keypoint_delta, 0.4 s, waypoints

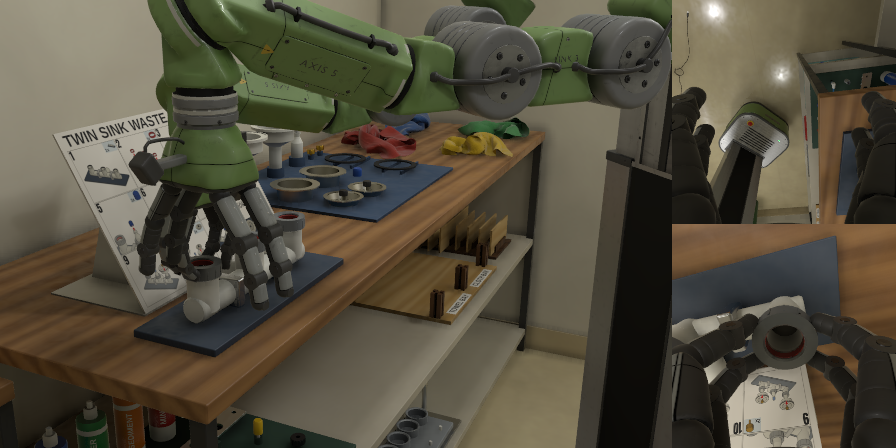R -191 394 1041, 0 100 0, -62 0 -79, 41, tips 19 -28 146, 18 29 146, -18 27 146, -18 -25 145. L -120 281 715, 0 100 0, -82 0 57, 126, tips 18 74 147, 18 -74 147, -18 -74 147, -18 74 147. Base. Camera 492, 0 31 95, 100 0 0

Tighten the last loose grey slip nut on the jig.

R500499501496501486505501514t500511498i501483495m501484496r501508498 L500500501 B500500500
